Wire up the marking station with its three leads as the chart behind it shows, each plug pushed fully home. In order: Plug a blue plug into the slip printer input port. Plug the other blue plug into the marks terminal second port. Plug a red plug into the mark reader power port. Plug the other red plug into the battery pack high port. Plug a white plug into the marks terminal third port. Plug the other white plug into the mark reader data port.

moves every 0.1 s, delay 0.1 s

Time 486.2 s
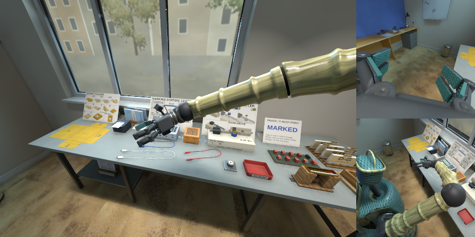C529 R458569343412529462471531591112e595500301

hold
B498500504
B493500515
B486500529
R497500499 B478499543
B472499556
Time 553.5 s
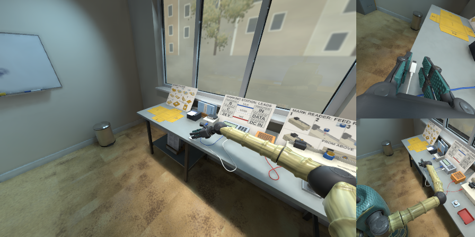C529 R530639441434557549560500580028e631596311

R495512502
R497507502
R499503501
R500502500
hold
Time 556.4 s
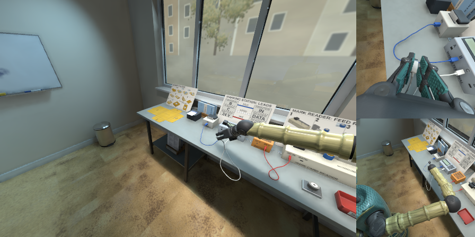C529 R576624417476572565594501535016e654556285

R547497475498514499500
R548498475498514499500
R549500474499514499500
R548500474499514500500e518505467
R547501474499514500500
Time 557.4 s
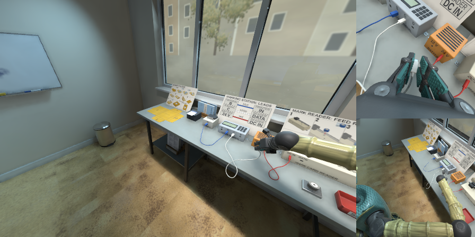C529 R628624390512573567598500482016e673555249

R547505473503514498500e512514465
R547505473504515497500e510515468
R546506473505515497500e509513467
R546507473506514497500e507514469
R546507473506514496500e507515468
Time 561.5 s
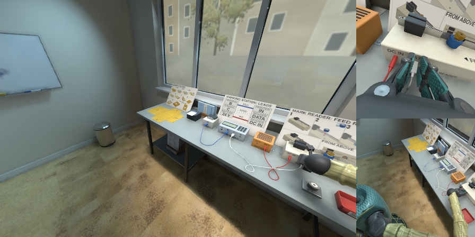C529 R684635373556556561573500432016e681569227

hold
R498499499499500500513
hold
hold
hold
R497495497500500501504
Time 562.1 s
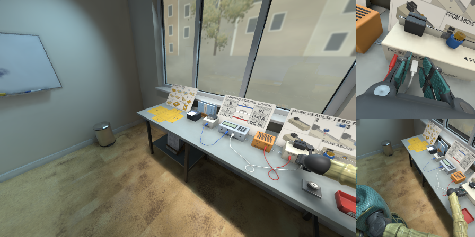C529 R684635373556557560573499432029e681569227

R492486492
R488474487499500501513
R486464486497500503500
R486457488495500505518
R489455489493500506500e499485489
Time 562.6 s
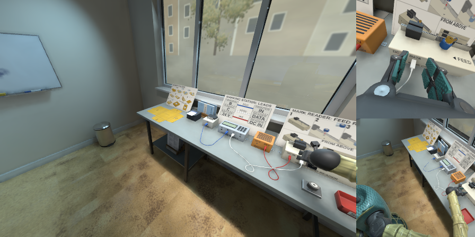C529 R679623368554560559573500432049e681565222

R491460492492500507513
R494468494493500506500
R496479497496500504500
R497491499
R499498500
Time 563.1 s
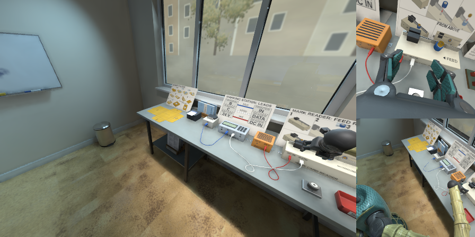C529 R676607364548570553574501432070e680558218

hold
hold
hold
hold
hold
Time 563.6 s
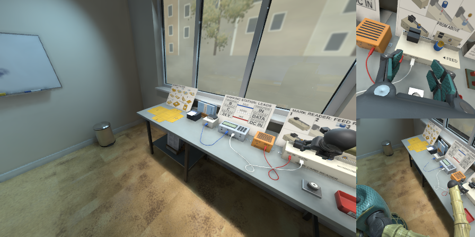C529 R676607364548571552574501432070e680558218

hold
hold
hold
hold
hold
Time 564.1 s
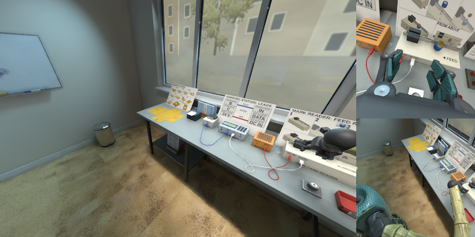C529 R676607364548571552574501432070e680558218

done
